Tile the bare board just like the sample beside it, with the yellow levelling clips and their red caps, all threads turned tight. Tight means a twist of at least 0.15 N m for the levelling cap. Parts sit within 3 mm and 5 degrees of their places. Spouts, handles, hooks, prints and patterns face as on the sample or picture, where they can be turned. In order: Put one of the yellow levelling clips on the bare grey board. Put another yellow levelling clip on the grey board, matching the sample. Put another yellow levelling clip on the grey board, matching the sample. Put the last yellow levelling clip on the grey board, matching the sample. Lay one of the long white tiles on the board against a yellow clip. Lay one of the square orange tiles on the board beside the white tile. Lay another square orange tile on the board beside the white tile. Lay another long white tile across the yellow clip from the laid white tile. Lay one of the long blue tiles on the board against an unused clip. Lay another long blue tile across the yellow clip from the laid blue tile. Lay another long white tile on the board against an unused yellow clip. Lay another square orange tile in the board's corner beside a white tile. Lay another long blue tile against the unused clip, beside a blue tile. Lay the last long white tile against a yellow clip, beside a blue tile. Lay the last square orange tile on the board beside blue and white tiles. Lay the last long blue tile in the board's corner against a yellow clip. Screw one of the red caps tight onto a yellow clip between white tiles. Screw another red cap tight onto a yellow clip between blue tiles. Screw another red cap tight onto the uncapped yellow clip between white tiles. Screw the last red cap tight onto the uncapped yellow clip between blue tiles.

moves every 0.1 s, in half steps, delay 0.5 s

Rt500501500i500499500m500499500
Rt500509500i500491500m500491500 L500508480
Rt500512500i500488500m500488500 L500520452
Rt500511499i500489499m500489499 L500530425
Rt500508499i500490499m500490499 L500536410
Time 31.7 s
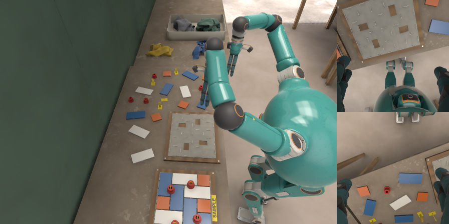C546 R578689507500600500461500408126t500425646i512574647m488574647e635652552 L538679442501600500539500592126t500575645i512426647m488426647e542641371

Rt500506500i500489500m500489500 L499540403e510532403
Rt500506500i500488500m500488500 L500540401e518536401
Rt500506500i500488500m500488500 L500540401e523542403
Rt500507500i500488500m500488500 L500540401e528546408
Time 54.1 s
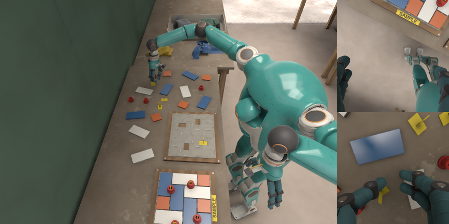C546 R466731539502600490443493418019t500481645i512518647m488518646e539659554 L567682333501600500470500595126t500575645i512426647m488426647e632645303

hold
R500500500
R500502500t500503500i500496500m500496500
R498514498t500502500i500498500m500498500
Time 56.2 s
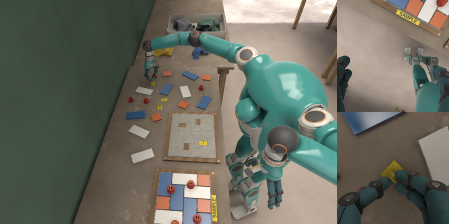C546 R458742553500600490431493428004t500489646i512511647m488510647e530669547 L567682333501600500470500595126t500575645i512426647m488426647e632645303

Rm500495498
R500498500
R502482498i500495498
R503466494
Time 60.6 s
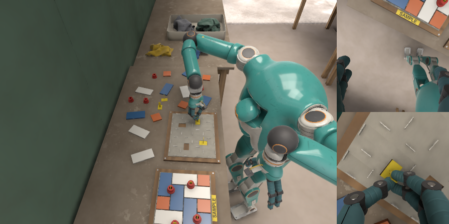C546 R528738459505600493420500440000t500495645i512506646m488503646e522663536 L567682333501600500470500595126t500575645i512426647m488426647e632645303

hold
Rt500504498i500496498m500497499
Rt500501500i500499500m500499500
R500502500t500499500i500501500m500501500
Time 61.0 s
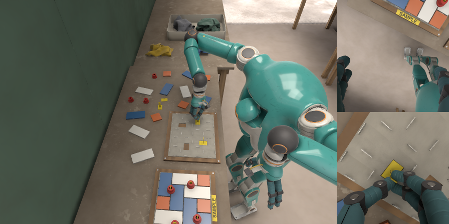C546 R529738459499599489420492441000t500495645i512506646m488503646e524663539 L567682333501600500470500595126t500575645i512426647m488426647e632645303

Rt500498500i500502500m500502500
Rt500497500i500503500m500503500
Rt500495500i500504500m500505500
R500494500t500487500i500512500m500512500
R498476502500502500500t500489500i500509500
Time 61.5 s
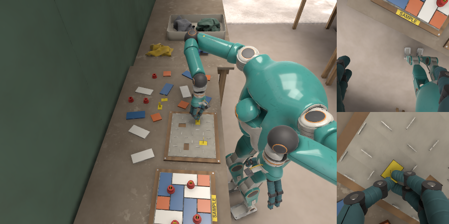C546 R529738459499599489420492440000t500495645i512506646m488504646e524663539 L567682333501600500470500595126t500575645i512426647m488426647e632645303

R493460507500506500500t500493500
R481464523500518500500
R465478539500530500500
R458490548500536500500m500501500
R456494550500536500500
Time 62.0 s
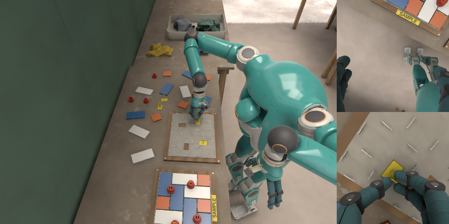C546 R529738459499599489420492441005t500488645i512512646m488510646e524663539 L567682333501600500470500595126t500575645i512426647m488426647e632645303

R456496550500536500500
R456498548500536500500
R456500548502536500500
R456500550502536500500
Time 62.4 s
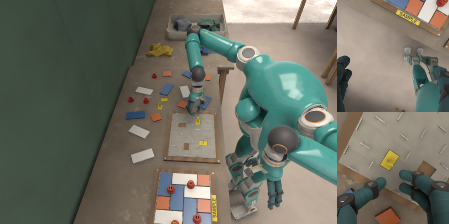C546 R525731464497599489413492451019t500481645i512518646m488517646e529658544 L567682333501600500470500595126t500575645i512426647m488426647e632645303

R456498550502536500500
R456498550500536502500
R456500548500536502500
R456502548500536500500
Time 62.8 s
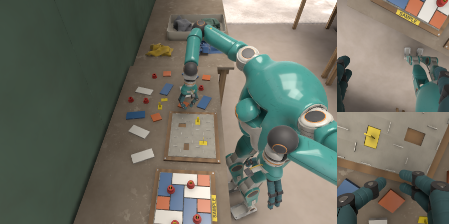C546 R515730475495599490403492477019t500481645i512518646m488518646e536655551 L567682333501600500470500595126t500575645i512426647m488426647e632645303

R458502548502534500500
R458502550502534500500
R456502550500536500500e506494503
R456502548500536500500e502494500
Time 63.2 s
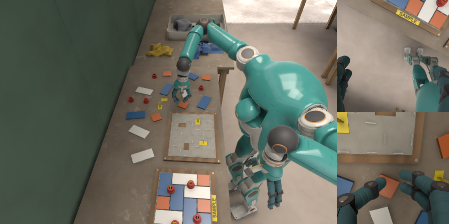C546 R505730486492599493400493504019t500481645i512518646m488518646e541654555 L567682333501600500470500595126t500575645i512426647m488426647e632645303

R456504548500536500500
R458508548502534500500
R463512541502530500500
R470514532500524500500
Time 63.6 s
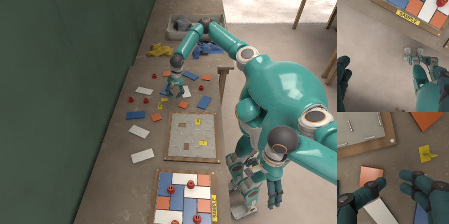C546 R495731496491600495405493530019t500481645i512518646m488518646e544653557 L567682333501600500470500595126t500575645i512426647m488426647e632645303

R484510518500514500500
hold
R500500500
hold
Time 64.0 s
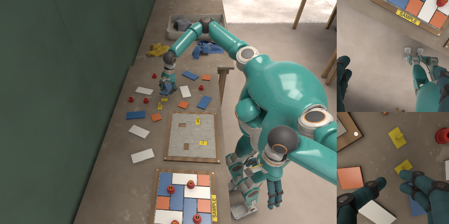C546 R486732507491600498416494554019t500481645i512518646m488518646e544653557 L567682333501600500470500595126t500575645i512426647m488426647e632645303

R500502498t500504500i500496500m500497500
R498512496500500502500t500503500i500498500m500499500
R498524496t500506498i500496499m500496499
R498530496t500501500i500499500m500500501
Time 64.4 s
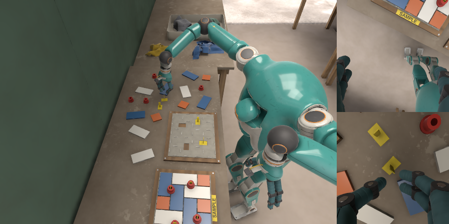C546 R482734511491600499423494564019t500481645i512518646m488518646e543654557 L567682333501600500470500595126t500575645i512426647m488426647e632645303

R498530498t500503499i500497499m500498499
R500524500t500499501i500499501m500499501
R500516500t500501500i500499500m500498500
Rt500499501i500500501
R500502500
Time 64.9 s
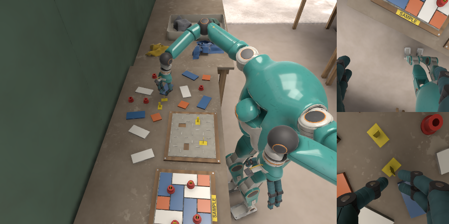C546 R481736511490600499423493564014t500485645i512515646m488516646e542655556 L567682333501600500470500595126t500575645i512426647m488426647e632645303

hold
hold
Rt500504500i500495500m500496500
Rt500505500i500494500m500495500
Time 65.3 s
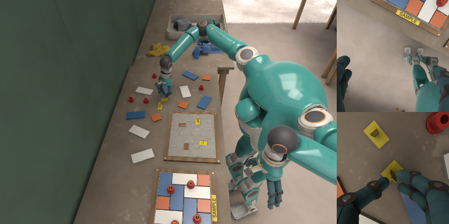C546 R481741511490600499423493564011t500486645i512514646m488514647e541657556 L567682333501600500470500595126t500575645i512426647m488426647e632645303

Rt500505500i500494500
Rt500505500i500494500m500495500
Rt500505500m500495500
Rt500504500i500497499m500495500
Rt500503498i500496498m500498499
Rt500506497i500494497m500497498
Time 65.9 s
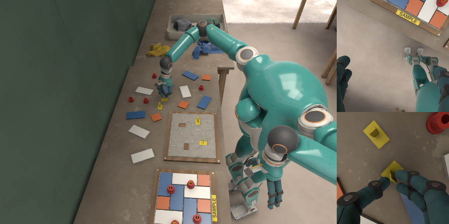C546 R481742511490600499423493564006t500488646i512511647m488511647e541657556 L567682333501600500470500595126t500575645i512426647m488426647e632645303

hold
R500498500i500494498m500497499
R503484496
R506470485498502500500
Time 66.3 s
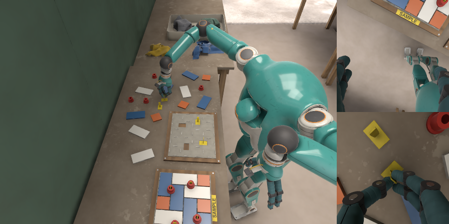C546 R481742510490600499423493564000t500493646i512506647m488506647e541657556 L567682333501600500470500595126t500575645i512426647m488426647e632645303

R517470462498506498500
R530476438498508496500t500505498
R540484416495510495500
R542490404495510495500e471500476
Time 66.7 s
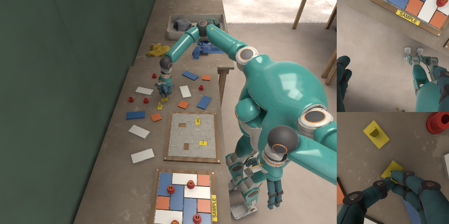C546 R481742511490600499423493564000t500494645i512505647m488504645e541657556 L567682333501600500470500595126t500575645i512426647m488426647e632645303

R546496399495510495500
R547498397494510497500
R548502399493512495500
R546500401495512495500
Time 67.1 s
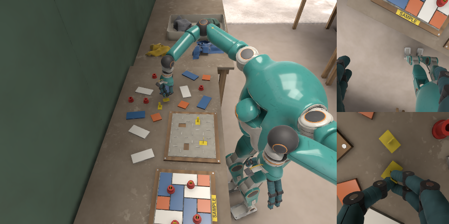C546 R485736503492600498425495566000t500494645i512505647m488504646e540656555 L567682333501600500470500595126t500575645i512426647m488426647e632645303

R543500408496510497500
R540500416494508497500e463508450
R534500433496508497500
R524500451498506498500
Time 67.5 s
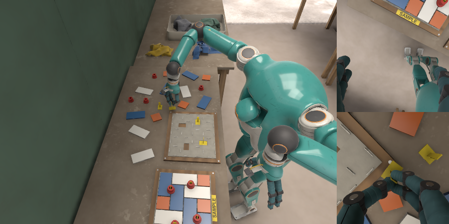C546 R495734481495600494431500572000t500494645i512505647m488504646e533657548 L567682333501600500470500595126t500575645i512426647m488426647e632645303

R513500472
R503500492498500500500
R500500500
hold
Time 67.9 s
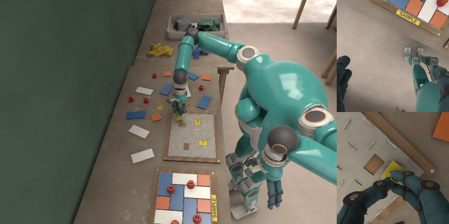C546 R505734461497600491436505577000t500494645i512505647m488504646e524661538 L567682333501600500470500595126t500575645i512426647m488426647e632645303

hold
R500508498500504502500
R499516496501506506500
R499516496501506504500
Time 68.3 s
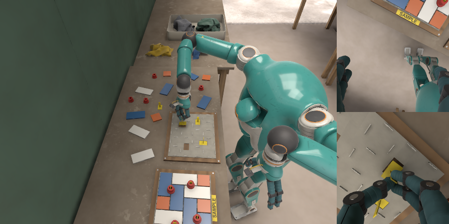C546 R508734454498599490439506579000t500494645i512505647m488504646e521661533 L567682333501600500470500595126t500575645i512426647m488426647e632645303

R500512500502502502500
R498506502
R496504502504500501500
R500502498509500507500
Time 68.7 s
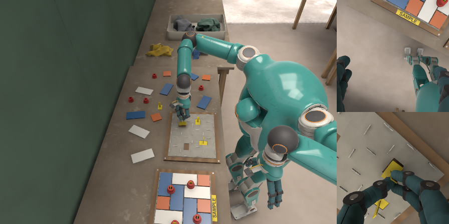C546 R508735454497599490439506579000t500494645i512505647m488504646e521662533 L567682333501600500470500595126t500575645i512426647m488426647e632645303

R503502494515500510500
R505504491515500508500
R505504491511500507500
hold
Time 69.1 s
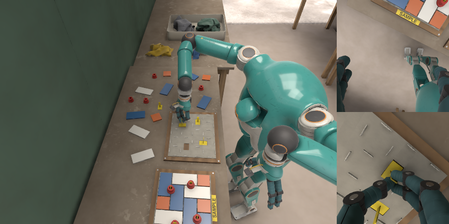C546 R508737454495599491441504580000t500494645i512505647m488504646e520663532 L567682333501600500470500595126t500575645i512426647m488426647e632645303

R502500500502500502500i500493497
hold
hold
Rt500504498i500495498m500498499
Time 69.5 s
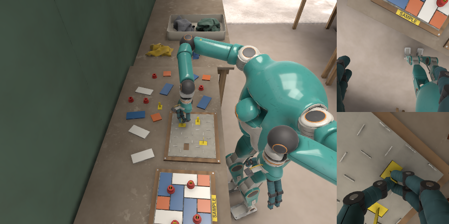C546 R508738453489599500441494580000t500494645i512505647m488504646e517664526 L567682333501600500470500595126t500575645i512426647m488426647e632645303

R500502500t500501500i500498500m500499500
Rt500499500i500501500m500501500
Rt500498500i500502500m500502500
R500500500t500497500i500503500m500504500
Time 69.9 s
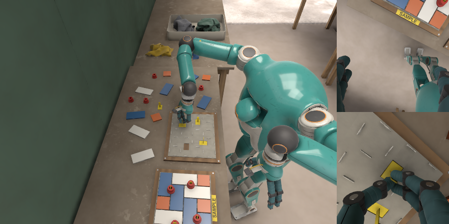C546 R509738453487599503441490580000t500494645i512505647m488504646e516664524 L567682333501600500470500595126t500575645i512426647m488426647e632645303

R500496500t500495500i500505500m500505500
R498476500500498500500t500488500i500513499m500511500
R497458504500492500500t500490500i500510499
R488464516500480498500m500508501
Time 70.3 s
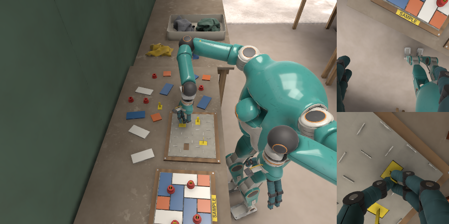C546 R509739453487599502441490580000t500493645i512506647m488505646e516664524 L567682333501600500470500595126t500575645i512426647m488426647e632645303

R479482525500468498500
R474492532500464498500
R472494534500462498500e520486534
R472496532500462498500
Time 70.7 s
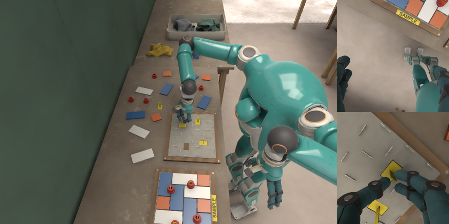C546 R508735453487599502440490579011t500485645i512514647m488512646e516663525 L567682333501600500470500595126t500575645i512426647m488426647e632645303

R472498532500462500500
R472498534500462500500
R472498534500462500500
R472498532500462500500
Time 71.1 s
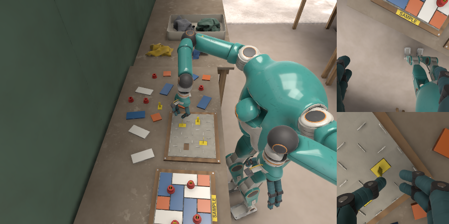C546 R504731458488599499423491564020t500481645i512518646m488517647e520659531 L567682333501600500470500595126t500575645i512426647m488426647e632645303

R472500532502462498500
R474500532502462498500
R472500532500462500500
R472500534500462500500
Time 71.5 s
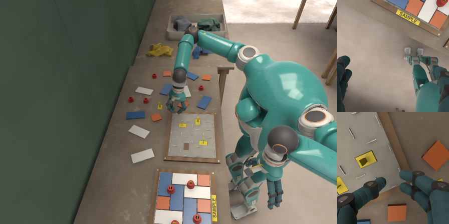C546 R498730465489599496408492539020t500481645i512518646m488518647e524658538 L567682333501600500470500595126t500575645i512426647m488426647e632645303

R472500534502462500500
R474500532500462500500
R474500532500462500500
R472502532502462500500
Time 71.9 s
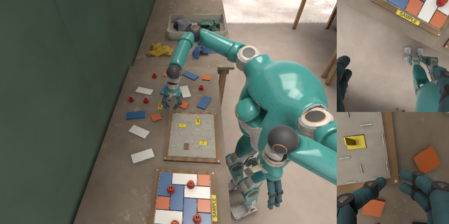C546 R492730472491599494401492512020t500481645i512518646m488518647e527657542 L567682333501600500470500595126t500575645i512426647m488426647e632645303

R472502532502462500500
R472502532500462498500e502496502
R472502534500462500500
R472504532502462500500
